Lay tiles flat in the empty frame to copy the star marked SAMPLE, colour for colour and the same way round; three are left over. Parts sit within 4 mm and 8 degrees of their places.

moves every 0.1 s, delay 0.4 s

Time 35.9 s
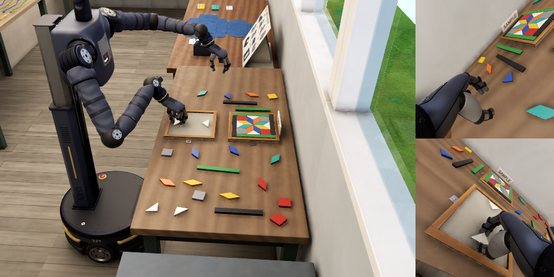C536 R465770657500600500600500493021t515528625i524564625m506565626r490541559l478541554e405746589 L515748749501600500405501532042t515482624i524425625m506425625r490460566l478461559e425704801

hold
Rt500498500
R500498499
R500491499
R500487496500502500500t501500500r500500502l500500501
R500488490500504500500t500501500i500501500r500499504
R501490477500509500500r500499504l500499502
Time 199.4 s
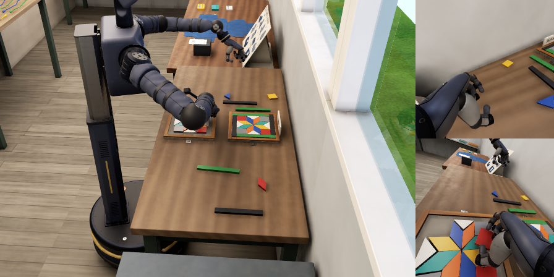C536 R489768663471594517540496591025t516520607i516573608m506545562r490542556l478542551e492701558 L539748768502594466400504505019t517477606i517430608m506456574r490460566l478461559e435705795

R484502506500493500500
R492502503500497501500
R497501501500499501500
R499501500
hold
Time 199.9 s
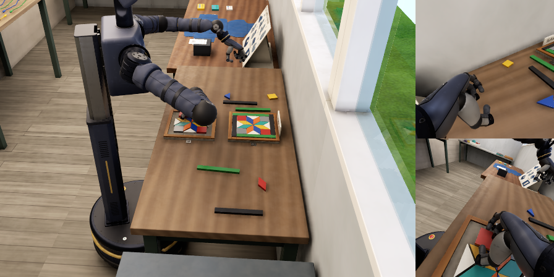C536 R469769671467594506509497600025t516520607i516573608m506545562r490542556l478542551e498705568 L539748768502594466400504505019t517477606i517430608m506456574r490460566l478461559e435705795

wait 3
R500501500501500500500
R499502500502500500500
R499503500502500501500
R499504499
R500505500
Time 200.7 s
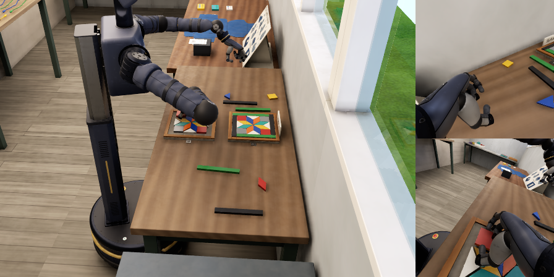C536 R467769671466594506507496600025t516520607i516573608m506545562r490542556l478542551e499705569 L539748768502594466400504505019t517477606i517430608m506456574r490460566l478461559e435705795

R500505500
R500504500
hold
R501502499e502495500
Re502494499
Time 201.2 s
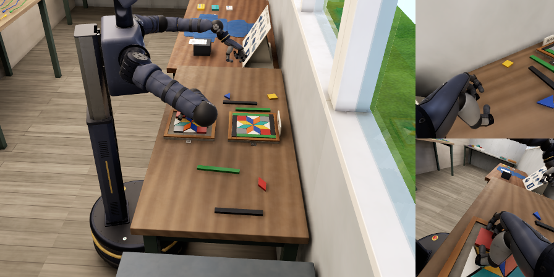C536 R467771671465593508507495600025t516520607i516573608m506545562r490542556l478542551e498706568 L539748768502594466400504505019t517477606i517430608m506456574r490460566l478461559e435705795

R501502498
R501502498
hold
hold
hold
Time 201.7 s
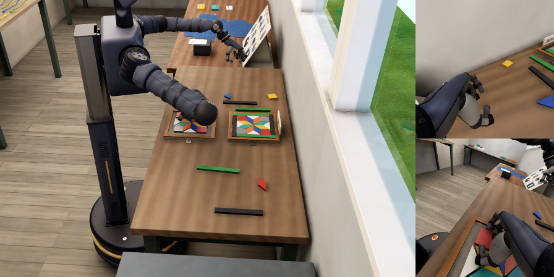C536 R467771671465593507507495600025t517520607i516573608m506545562r490542556l478542551e498705568 L539748768502594466400504505019t517477606i517430608m506456574r490460566l478461559e435705795

Rt500503499i501497499
Rt499500500i500499500
Rt500498500i500502500
Rt499497500i499503500
Rt499496501
hold
R500498500i500501500
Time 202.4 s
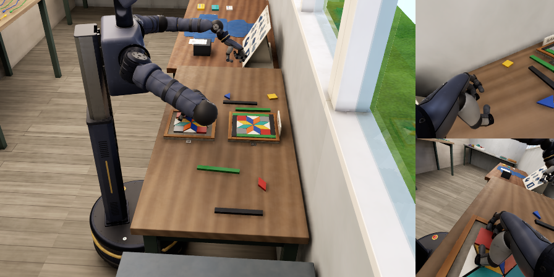C536 R468771670465593507507495600025t517520606i517574608m506545562r490542556l478542551e498705568 L539748768502594466400504505019t517477606i517430608m506456574r490460566l478461559e435705795

R500491500t499498500
R503486502m500499502r500499502l500499501
R510487505t500500499m500499506r500499504l500498504
R521489511t500501500l500499503
R535490518m500500506r500499507l501499505
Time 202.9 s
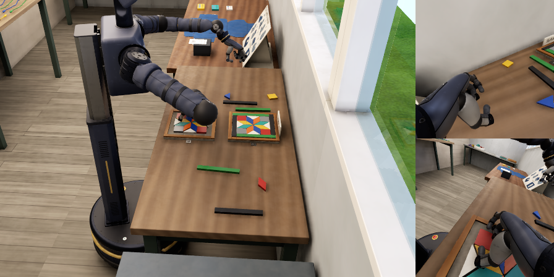C536 R468771670465593507507495600030t517516607i516577608m506545562r490542556l478542551e498704568 L539748768502594466400504505019t517477606i517430608m506456574r490460566l478461559e435705795

R546492524m500500506r500499505
R553495528m500500505r500499505l500500503
R556497529500501499500l500500502
R556499529499501499500m500500502e512502531
R556502529r500500501e511504534
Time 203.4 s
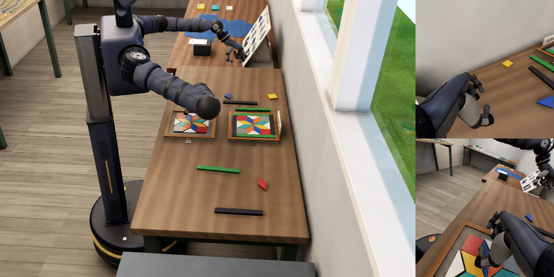C536 R479764676465593507507495600029t516517607i516577608m506544569r490541562l478540556e504698574 L539748768502594466400504505019t517477606i517430608m506456574r490460566l478461559e435705795

R557505529l501500501e509507536
R557508529500501499500
R557510529
R553511527l500499501
R546512524499501499500
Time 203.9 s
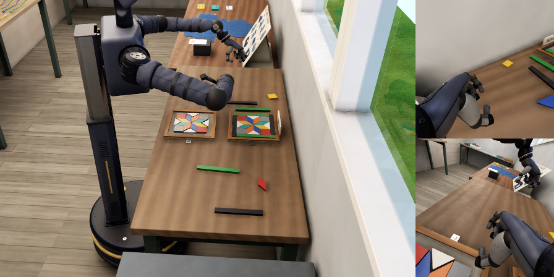C536 R508763691465594507507496600029t516517607i516577608m506544574r490540566l478540558e509701591 L539748768502594466400504505019t517477606i517430608m506456574r490460566l478461559e435705795

R536511518
R525508512
R515506506
R508504503
R504502501
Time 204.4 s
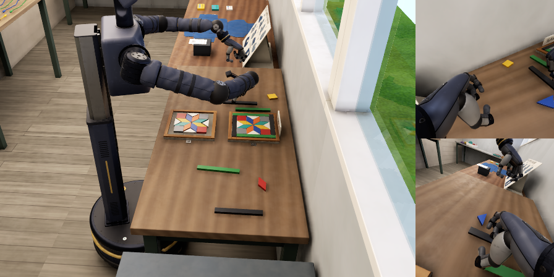C536 R535767706465593506508496600029t516517607i516577608m506544574r490540566l478539560e510708617 L539748768502594466400504505019t517477606i517430608m506456574r490460566l478461559e435705795

hold
hold
hold
hold
hold
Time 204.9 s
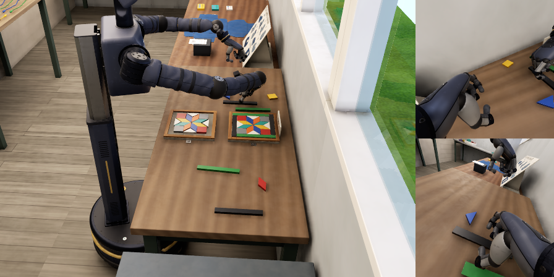C536 R541769708466594506508496600029t516517607i516577608m506544574r490540566l478539560e509708623 L539748768502594466400504505019t517477606i517430608m506456574r490460566l478461559e435705795

R500504500t501506499i501495499e501496500
R500507500e501497501
R500508501i500495500
R500509500i500495501
R499509500t500501500
R499509500t499499500i500496500
R500508500t499500500i500497499m500500499r500500499l501500499
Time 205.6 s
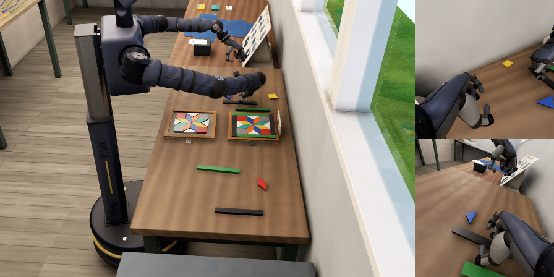C536 R541771708466594506509496600022t517521606i517573607m506544574r490540566l478539560e508708624 L539748768502594466400504505019t517477606i517430608m506456574r490460566l478461559e435705795

R500508500t500502500i500499499m499500500r500501500l501500500
R500507500t500501500i500498499
R501505500t501503499i501496499m500500498r500500498l500501499
R501503500t500501500i500500501m501500500r500499500l500501500
R500502500t500503500i500498500m501500500r500500499l500500499
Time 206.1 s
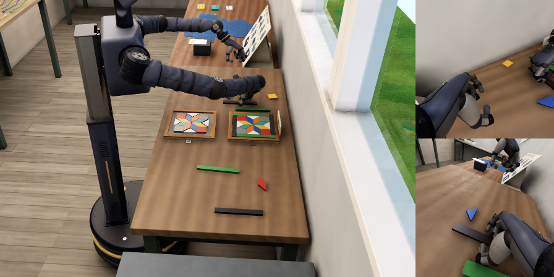C536 R541775708466594506509496600018t516522606i517567608m506544574r490540566l479539560e507711625 L539748768502594466400504505019t517477606i517430608m506456574r490460566l478461559e435705795

Rt500501501i499503501m500500502r500500501l500500501
hold
Ri500502500
hold
Rt501504500i501495500
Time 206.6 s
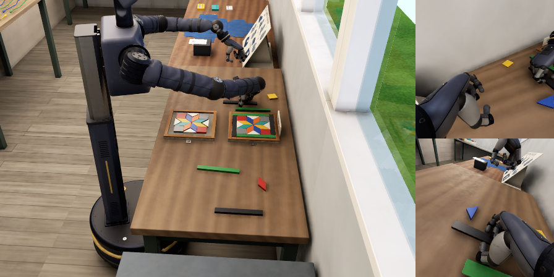C536 R541776708466594506509496600013t517526606i517565608m507543574r490540565l479539559e507711626 L539748768502594466400504505019t517477606i517430608m506456574r490460566l478461559e435705795

Rt500505500
Ri500495500
Ri500495500
Rt500499500i500499500
Rt500499499i500498499m500500499l500500499
Rt501502497i501496497m500500497r500500497l500500497
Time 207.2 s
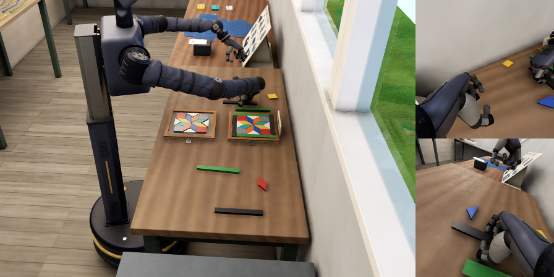C536 R541776708466594506509496600008t517530607i518563608m506543575r490540566l478539560e507711626 L539748768502594466400504505019t517477606i517430608m506456574r490460566l478461559e435705795

Rt501505497i501494497l501500497
R500500500t501504498i501496498m500500497r500500497
R500493500t500505498i501494498m500500497r500500497l501501498
R499486500t500505498i501493497m500500497l501500498
R495482496500497500500t500506498m500500497r500500497l500500498
R487482492500493500500m500500497r500500497l500500498
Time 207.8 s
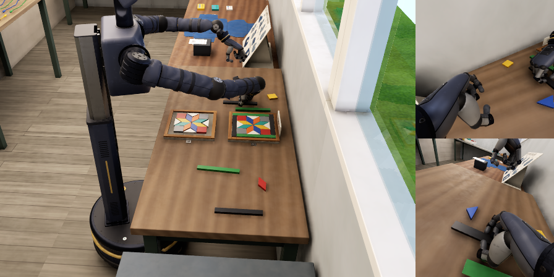C536 R541776708466594506509496600008t518530606i518562608m506543572r490540563l479539557e507711626 L539748768502594466400504505019t517477606i517430608m506456574r490460566l478461559e435705795

R476485485500487500500
R466491478500481500500t500506497m500500497r500501497l500501498e505492474
R459495473500477500500e503493472
R454497470500474501500m500500497l500501498e502495475
R451498469500473501500e500497476
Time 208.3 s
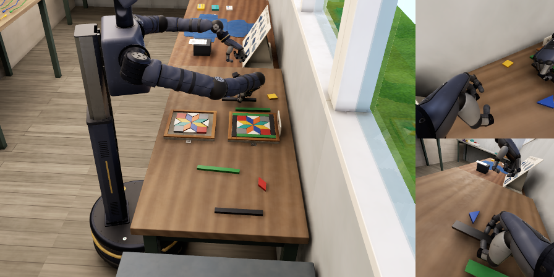C536 R537768706466594504502497600007t518530607i518562608m506544567r490540560l479540554e510707618 L539748768502594466400504505019t517477606i517430608m506456574r490460566l478461559e435705795

R450499469500473501500m500501498r500501499e500498480
R450500470500473501500e499498483
R451501469499473501500e499498486
R451502469499473501500r499501499l500501499e499498488
R450503469500473501500e499499490
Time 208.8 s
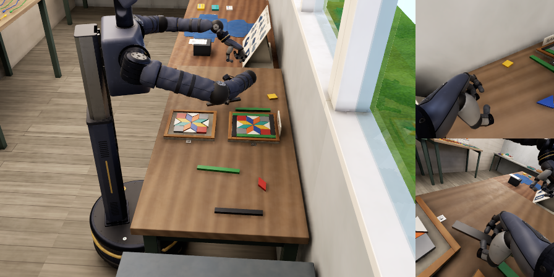C536 R514766691468594489459497591007t518530607i518562608m506544564r490541557l478541552e510706604 L539748768502594466400504505019t517477606i517430608m506456574r490460566l478461559e435705795

R450504469500473501500e499499492
R450504469500473501500e499501495
R450505469499473500500e500501498
R451506469499474500500e500502501
R457506473500476501500e499504504
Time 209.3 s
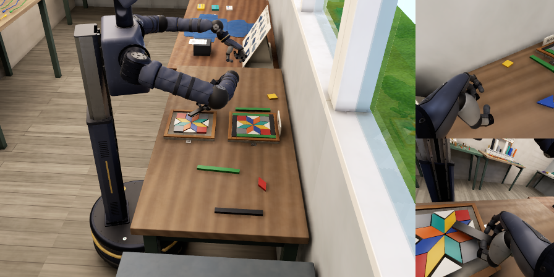C536 R488766674477594475421496561008t518530607i518562608m506545563r490542556l478542551e509706598 L539748768502594466400504505019t517477606i517430608m506456574r490460566l478461559e435705795

R463506477500480501500e499504505
R473505484500486501500e500502506
R482504489500491500500
R491502494500495500500
R496502497
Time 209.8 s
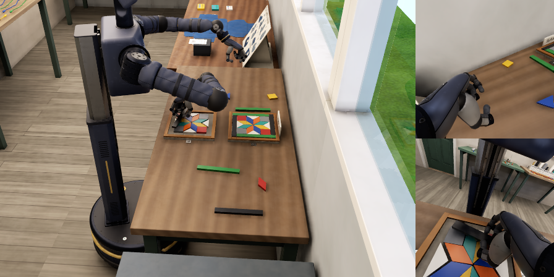C536 R464768658490594468402497519008t518530607i518562608m506545563r490542556l478542551e508708598 L539748768502594466400504505019t517477606i517430608m506456574r490460566l478461559e435705795

R498501499499499501500
hold
R500501501500500500500
hold
hold
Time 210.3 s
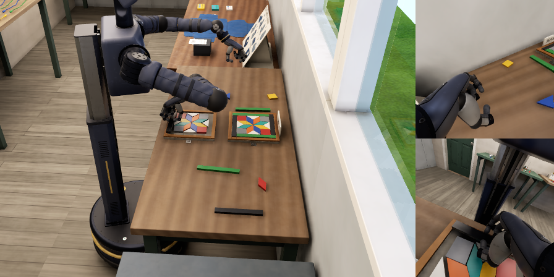C536 R458769654494594466400497507008t518530607i518562608m506545563r490542556l478542551e508709599 L539748768502594466400504505019t517477606i517430608m506456574r490460566l478461559e435705795

hold
R500501501500499500500
R501501502499498500500
R501502502499498500500
R500503501
R500504500500499500500
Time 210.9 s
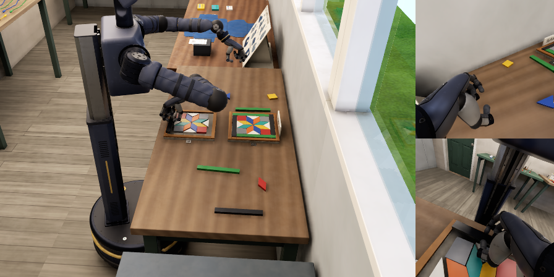C536 R458769654494594466400496507008t518530607i518562608m506545563r490542556l478542551e508709600 L539748768502594466400504505019t517477606i517430608m506456574r490460566l478461559e435705795

R500504499
R500504499
hold
R502501500
R504501500
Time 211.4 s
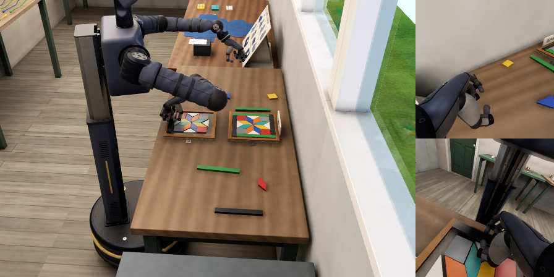C536 R458770654495594465400496504008t518530607i518562608m506545563r490542556l478542551e508710602 L539748768502594466400504505019t517477606i517430608m506456574r490460566l478461559e435705795

R504501500
R503501500
R502501500
hold
R500502500t499506496r500501500
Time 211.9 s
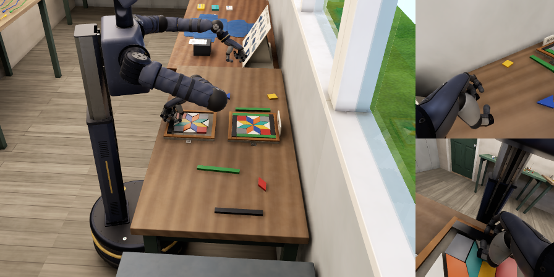C536 R459771654495594465400496504008t518530607i518562608m506545563r490542556l478542551e508710601 L539748768502594466400504505019t517477606i517430608m506456574r490460566l478461559e435705795

R500503500
R500503500
hold
hold
hold
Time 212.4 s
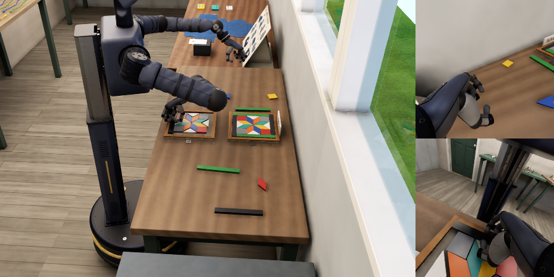C536 R460771654495594465400496504008t517531607i518562608m506545563r490543556l478542551e508710601 L539748768502594466400504505019t517477606i517430608m506456574r490460566l478461559e435705795

hold
R500502500t500503499i501496499
Rt500500501i500499500
Rt500498500i500502500
Rt500496501i500503500
Rt499495500i499505499
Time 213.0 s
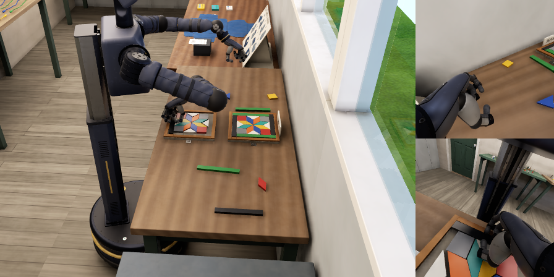C536 R460772654495594465400496504008t518531606i518562608m506545563r490543556l478542551e508710601 L539748768502594466400504505019t517477606i517430608m506456574r490460566l478461559e435705795

hold
Rt499496501
Ri500501500
R500498500t499497501
R500491500
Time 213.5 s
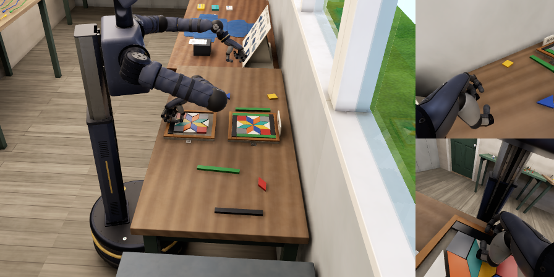C536 R459772654495594465400496504013t518527606i517567608m506545563r490543556l478542551e508710601 L539748768502594466400504505019t517477606i517430608m506456574r490460566l478461559e435705795

R503487496500502500500t500499500m500499503r500499502l500499501
R507487490500506500500t500501500m500499506r500497503l501497503
R513489479500512500500t501502500r500498506l501498506
R521491467500519500500m500500506r500499504l501499504
R529493457500526500500m500500506l500500502e479478426
R533495451500530500500r500500502l500500502e468475421
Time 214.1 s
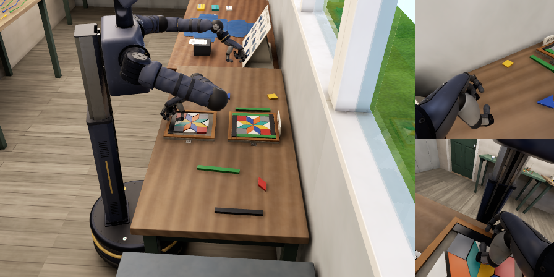C536 R460768653495594465400497506016t517524607i517568608m506544564r490542557l478542551e509707597 L539748768502594466400504505019t517477606i517430608m506456574r490460566l478461559e435705795

R534497448500531500500e458476424
R534498447500531500500m500500501r500500502e451480433
R535500447500532500500r500500502l500500502e450480445
R535502446500532500500r500500502
R535504446500531500500r500500502l501500501
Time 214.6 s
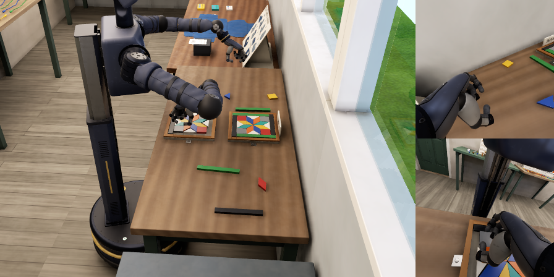C536 R473763633481594471412496547014t518526607i517568608m506543573r490540562l478540557e495697561 L539748768502594466400504505019t517477606i517430608m506456574r490460566l478461559e435705795

R535506446499531500500r500500502l501500501
R534508446499532500500
R534510447500532499500
R531511450500529499500
R527510456499525500500
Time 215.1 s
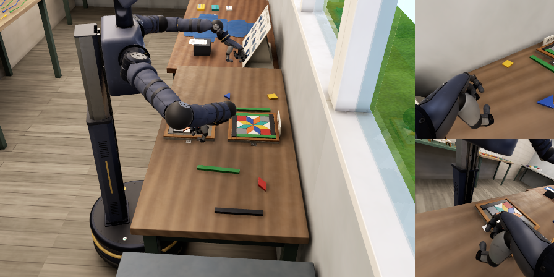C536 R491763605468594487453496588014t518526607i517568608m506543574r490540565l478540559e471689539 L539748768502594466400504505019t517477606i517430608m506456574r490460566l478461559e435705795

R521509466499520500500
R515508477500514499500
R509505487500508499500
R504503494499504500500
R501502497
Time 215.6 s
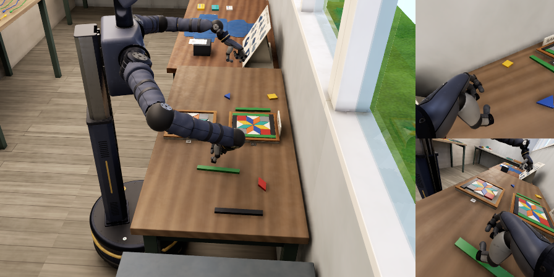C536 R508767580465594505504496600014t518526607i517568608m506543574r490540566l479540559e461687534 L539748768502594466400504505019t517477606i517430608m506456574r490460566l478461559e435705795

hold
R500501500
hold
hold
hold
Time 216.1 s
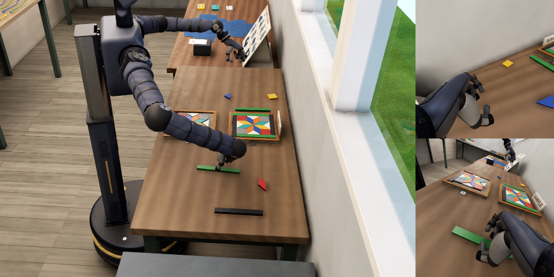C536 R511769575467594508515497599014t518526607i517568608m506543574r490540566l479540560e461687534 L539748768502594466400504505019t517477606i517430608m506456574r490460566l478461559e435705795

R499507501
R499513501
R499516500
R500514500
R500511500
R500507500
R500504500
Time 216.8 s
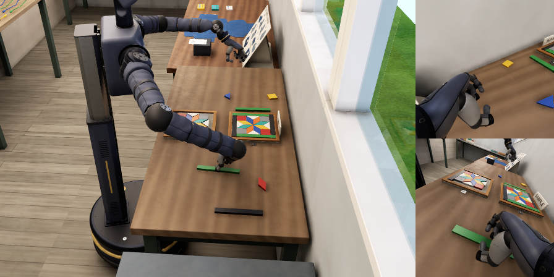C536 R511772575467594508515497599014t518526607i517568608m506543574r490540566l479540560e462689534 L539748768502594466400504505019t517477606i517430608m506456574r490460566l478461559e435705795

hold
hold
hold
Rt500505500i501495500
hold
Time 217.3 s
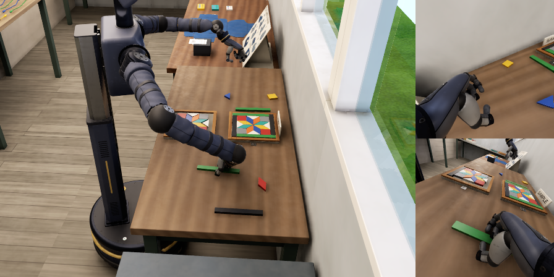C536 R511776575467594508515497599014t518526607i517568608m506543574r490540566l479540560e463690535 L539748768502594466400504505019t517477606i517430608m506456574r490460566l478461559e435705795

Ri501495500
Ri500495500
Rt500497499i500499499
Rt500500498i500497498m500500499r500500499l500500499
Rt500502498m500500497r500500497l500500498
Ri500496499l500500497
R500497500t500504499m500500497r500500497
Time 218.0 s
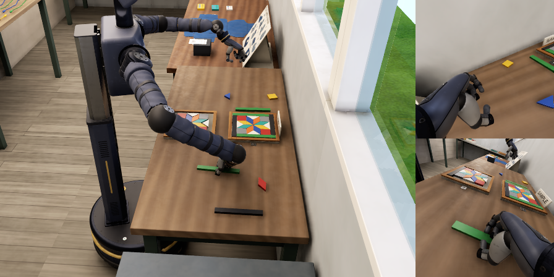C536 R511776575467594508515497599009t518529607i518562608m506543574r490540566l479540559e463690535 L539748768502594466400504505019t517477606i517430608m506456574r490460566l478461559e435705795

R500490500i501494498m500500497r500500497l501501498
R499484504m500500497l501501498
R497482511t500502499i501496499m500500497r500500497l501501498
R493484524i501496498m500500497r500501498l500500498
R489488537500499500500t500503498i501495498m500501498r500501498l500500498
R485493549t500504497i501494497m500501498r500501498
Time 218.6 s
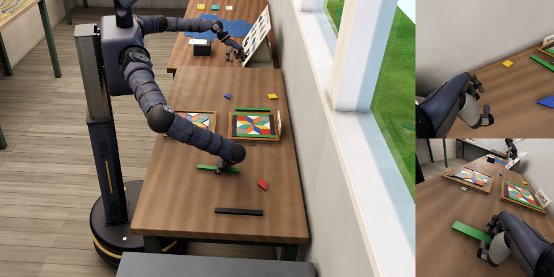C536 R511773575467594508515497599007t518530607i518562608m506543569r490540562l479540556e462688534 L539748768502594466400504505019t517477606i517430608m506456574r490460566l478461559e435705795

R483496556501498500500t500505497m500501498r500501498l500501498
R482498560i501493497m500501498r500501498e511499503
R482499561500499500500t500506497i501492496m500501498r500501498l500501498e517501507
R483499561500499500500
R481501560m500500499r499501499
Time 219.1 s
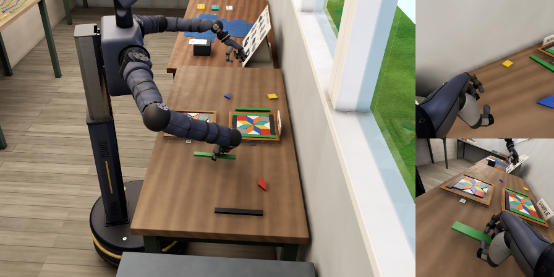C536 R505766593467594507514497599008t518530607i518562608m506544566r490541559l479541553e461687534 L539748768502594466400504505019t517477606i517430608m506456574r490460566l478461559e435705795

R482501560501499500500
R482502560
R481503561500499500500
R481504561500498500500e540510533
R482504561e541509539
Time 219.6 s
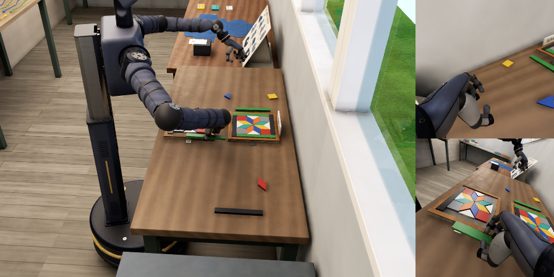C536 R496766625466594507511497599008t518530607i518562608m506545563r490543556l478542551e473691540 L539748768502594466400504505019t517477606i517430608m506456574r490460566l478461559e435705795

R483505560501499499500e539509544
R483506556e534510546
R485505549500499500500
R489505538
R493504525
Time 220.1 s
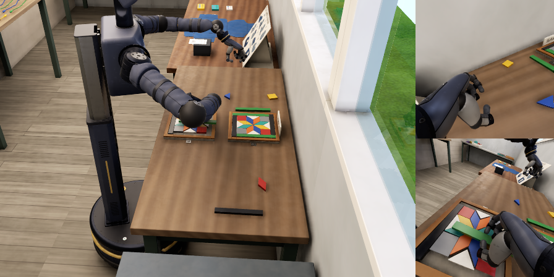C536 R486767658466594506508497600008t518530607i518562608m506545563r489543556l478542551e494698560 L539748768502594466400504505019t517477606i517430608m506456574r490460566l478461559e435705795

R496503514
R498502507
R499501503501500499500
hold
hold
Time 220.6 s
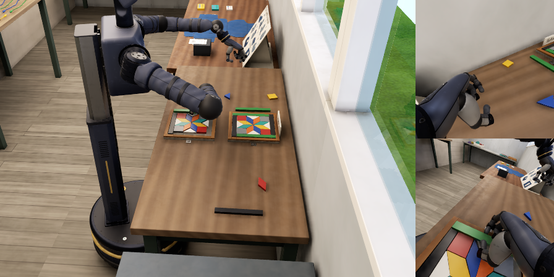C536 R480769679466594505507497600008t518530607i518562608m506545563r489543556l478542551e503703576 L539748768502594466400504505019t517477606i517430608m506456574r490460566l478461559e435705795

hold
hold
R500501500
hold
hold
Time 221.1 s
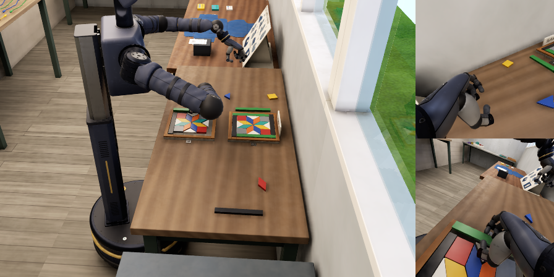C536 R479769680466594506507496600008t518530607i518562608m506545563r489543556l478542551e503704577 L539748768502594466400504505019t517477606i517430608m506456574r490460566l478461559e435705795

R500501500499499502500
R501502500499497503500
hold
R501503500500499501500
R500503500
R500504500
hold
R500502500
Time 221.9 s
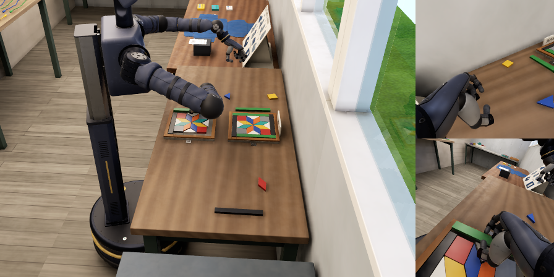C536 R480770680464593504504497600008t518530607i518562608m506545563r489543556l478542551e504704578 L539748768502594466400504505019t517477606i517430608m506456574r490460566l478461559e435705795

R499501498
R499501496
R500501495
R500501496
hold
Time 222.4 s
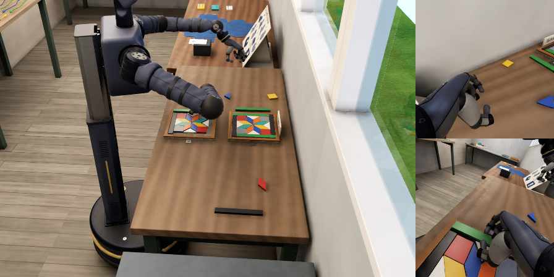C536 R480771680463593504504497600008t518530607i518562608m506545563r489543556l478542551e504704578 L539748768502594466400504505019t517477606i517430608m506456574r490460566l478461559e435705795

R500502499
R500503500
R500503500
R500503500
hold
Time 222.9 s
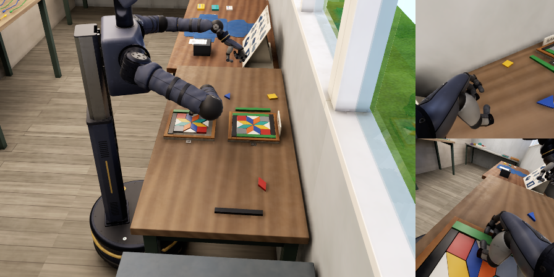C536 R480771678463593504504497600008t518530607i518562608m506545563r489543556l478542551e503704576 L539748768502594466400504505019t517477606i517430608m506456574r490460566l478461559e435705795

hold
hold
hold
Rt500503498i501496498 Lt500499499i500502499
Rt499500500i500499500 Lt500496499i500504499m500500499r500500499l501500499
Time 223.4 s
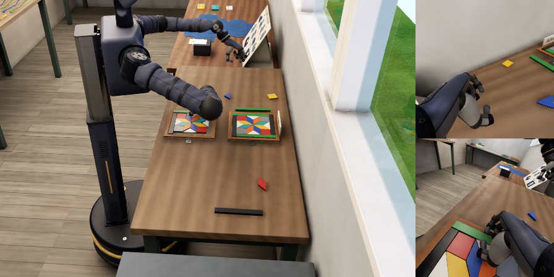C536 R480772678463593504504497600008t518530607i518562608m506545563r489543556l478542551e503704577 L539748768502594466400504505019t517477606i517430608m506456574r490460566l478461559e435705795

Rt500498500i500502500 Lt500499500i500501500m500501500r500499500l501500500
Rt500497500i500503500 Lt500497500i500502500m500500499r500500499l500500499
Rt500496500i500504500 Lt500501500m500500501r500500501l500500501
Lt500498499i500503499m500500499r500500499l500500499
Lt501500500i500501500m500500501r500500501l500500501
Lt501499501i500499501
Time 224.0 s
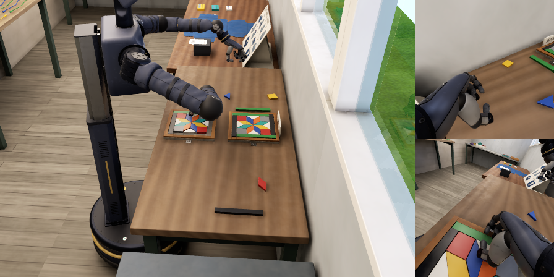C536 R480772678463593504504497600010t518529607i518563608m506545563r489543556l478542551e503704577 L539748768502594466400504505015t517475606i517432607m506457574r490460566l479461559e435705795

R499498499 L501501494500497500500i500498501
R499491499e503488499 L504502484500491500500
R503486498t500501500m500499503r500499502l500499502e502486496 L506503472500484500500e503504498
R508485494500501500500i500500499m500500506r501497504l501498503 L508504461500477500500e509513492
R516486487500503500500m500500506r500498506l501498506 L510505453500472500500e519519485
R526486478500506500500t499501500m500500506r500499504l500500504 L513507446500469500500
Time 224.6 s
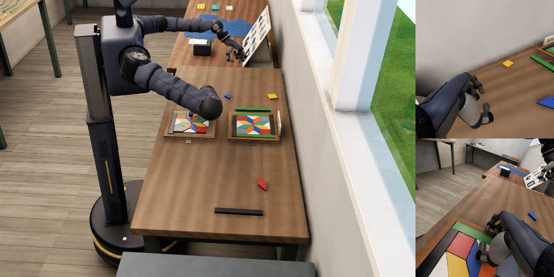C536 R479771678463593504504497600014t518526607i518566609m506545563r489543556l478542551e503703576 L539748766503594466400504502014t518474607i517433608m506457574r490460566l478461560e435705795

R535485471500507500500m500499505l500500503 L514510443500467500500
R541485466500508500500m500499504r500500502l500500502 L514513442500466500500
R544486464500509500500m500499503 L514516442500465500500
R544487464500510500500r500500502l500500502 L514518442501465500500e551522433
R544488464500510500500r500500502 L514520441501465500500e549514426
